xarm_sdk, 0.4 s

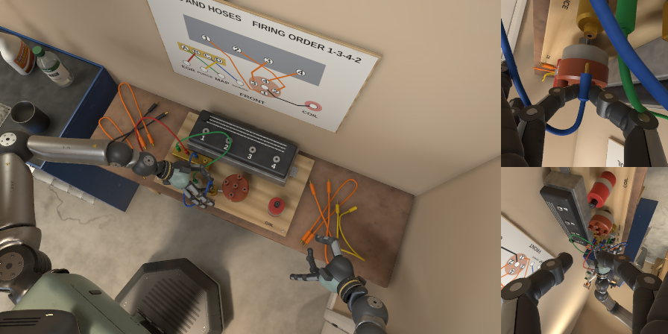R 573 -316 314, 32 70 -64, -85 -9 -51, 26, tips 0 -22 145, 23 102 130, 0 21 146, -23 103 129. L 560 75 130, 40 -67 -62, 82 57 -8, 5, tips 0 12 144, 23 -78 145, 0 -11 146, -23 -78 145. Base. Camera 404 -226 1309, 23 18 -96, 61 -79 0
right.set_servo_cartesian([573.3, -316.4, 314.3, -141.4, 34.6, -59.9])
right.set_gripper_position(176)
right.move_thumb(0.0, -22.4, 144.7)
right.move_index(23.0, 101.7, 130.1)
right.move_middle(0.0, 21.4, 146.4)
right.move_ring(-23.0, 102.6, 129.0)
left.set_servo_cartesian([560.5, 75.1, 129.7, -172.7, 51.3, 130.3])
left.set_gripper_position(32)
left.move_thumb(0.0, 11.9, 143.8)
left.move_index(23.0, -78.1, 144.7)
left.move_middle(0.0, -10.5, 146.5)
left.move_ring(-23.0, -78.0, 145.2)
base.move(0.0, 0.0, 0.0)

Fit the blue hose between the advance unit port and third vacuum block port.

right.set_servo_cartesian([573.5, -316.0, 314.3, -141.4, 34.6, -59.9])
right.set_gripper_position(178)
right.move_thumb(0.0, -22.9, 144.9)
right.move_index(23.0, 102.7, 128.9)
right.move_middle(0.0, 22.1, 146.3)
right.move_ring(-23.0, 102.6, 128.9)
left.set_servo_cartesian([558.1, 75.3, 121.0, -174.3, 51.2, 129.1])
left.set_gripper_position(0)
left.move_thumb(0.0, -27.0, 114.6)
left.move_index(23.0, -78.7, 144.8)
left.move_middle(0.0, 43.5, 94.0)
left.move_ring(-23.0, -77.9, 145.3)
